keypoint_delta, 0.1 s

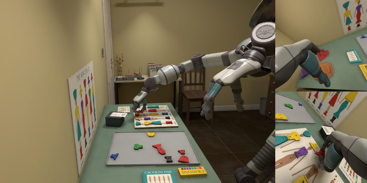R 0 593 1537, -2 100 -2, -83 -3 -56, 14, tips 24 34 133, 26 82 134, 9 55 79. L 277 242 640, -2 100 -1, 93 3 36, 119, tips 22 14 152, 30 -130 154, 6 -130 154. Base. Camera 645, -1 26 96, 100 2 0

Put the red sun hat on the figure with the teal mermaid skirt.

R494500557490499491509500512t501505499i500496499m500500500 L500500500500501500500501500 B500500500
